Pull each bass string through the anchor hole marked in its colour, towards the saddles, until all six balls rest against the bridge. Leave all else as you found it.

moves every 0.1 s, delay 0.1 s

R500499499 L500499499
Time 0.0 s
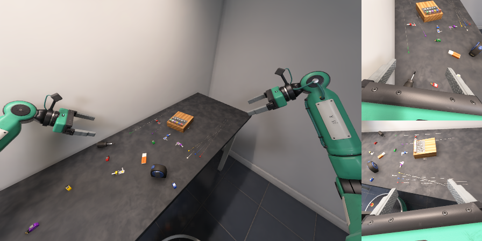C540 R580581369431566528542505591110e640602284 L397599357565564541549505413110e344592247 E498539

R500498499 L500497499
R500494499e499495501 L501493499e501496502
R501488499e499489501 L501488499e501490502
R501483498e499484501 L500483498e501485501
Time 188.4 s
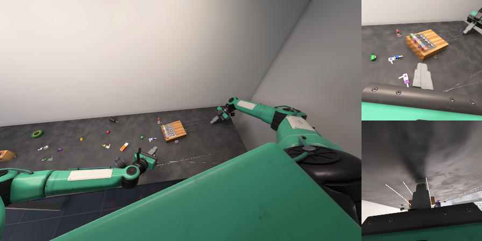C552 R559689390434571474537500407000e613602326 L464665326531547583594500465000e366600260 E478551

hold
hold
hold
hold
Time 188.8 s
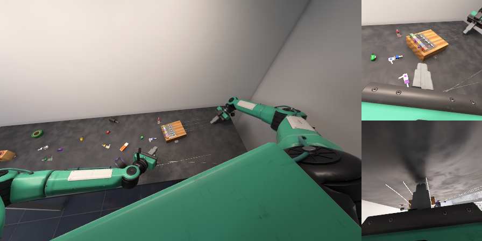C552 R559689390434571474537500407000e613602326 L464665326531547583594500465000e366600260 E478551

hold
hold
hold
hold
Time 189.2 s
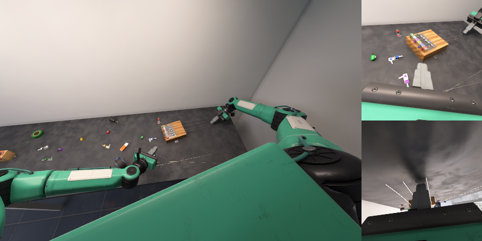C552 R559689390434571474537500407000e613602326 L464665326531547583594500465000e366600260 E478551

hold
hold
hold
R501499499
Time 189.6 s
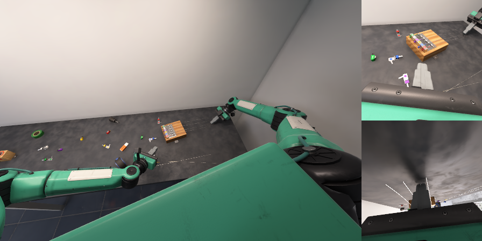C552 R559689390434571474537500407000e613602326 L464665326531547583594500465000e366600260 E478551

R503499500
R503498500
R503498500e497498504
hold
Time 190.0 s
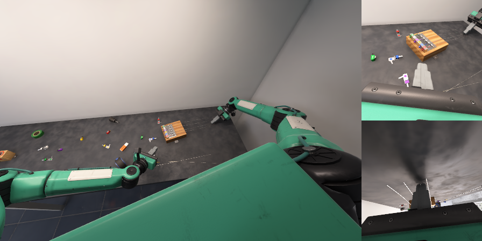C552 R560689391434571474537500407000e613602326 L464665326531547583594500465000e366600260 E478551

hold
hold
R500499498500500500510
hold
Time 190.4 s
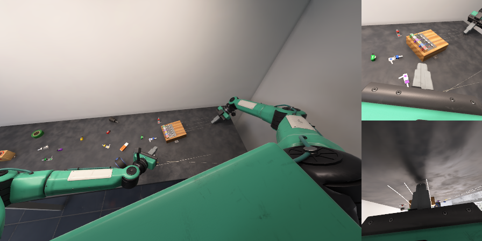C552 R560689391434571474537500407000e613602326 L464664326531547583594500465000e366599260 E478551

hold
hold
R499498498500501499500
R498496495501502497500
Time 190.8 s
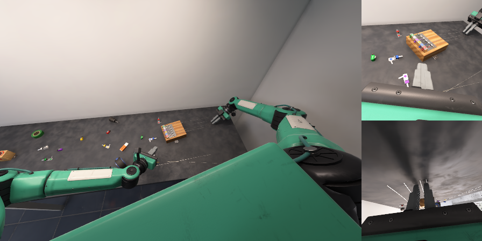C552 R560689390434571474536500407010e614601326 L464664326531547583594500465000e366599260 E478551

R497494489502502495500
R495491482503504491504
R494489476504506487500
R493487470504507485497
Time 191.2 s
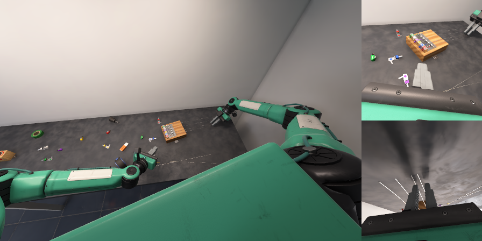C552 R558686383443580481530499405014e624593321 L464664326531547583594500465000e366599260 E478551

R492487466504507485500
R491490463504507485500
R490494460503507486500
R489497455502507485500
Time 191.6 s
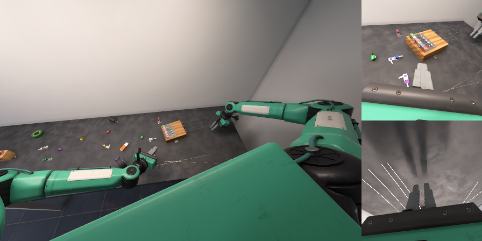C552 R555682368461592492519499402011e633583316 L464664326531547583594500465000e366600260 E478551

R489499450501507484500
R489499449502507484500
R490499449502507484500
R490499451502507485500e492509506
